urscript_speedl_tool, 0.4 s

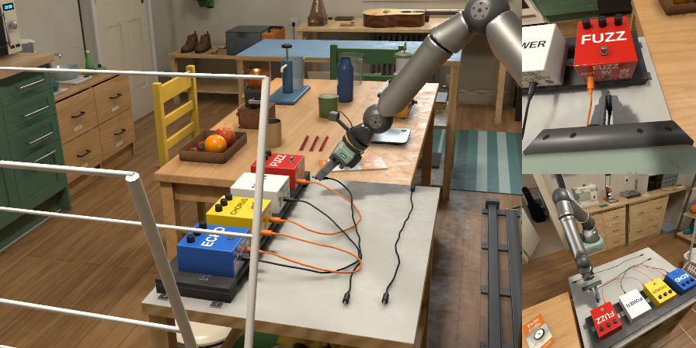R 140 647 1658, -64 74 21, 31 0 95, 10. Base. Camera 712, -1 36 93, 100 4 0

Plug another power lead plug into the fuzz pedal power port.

speedl(in_tool([0.047, -0.003, 0.050, 0.03, -0.01, -0.01]), a=5)
rq_move(255)
set_base([0.000, 0.000, 0.000])
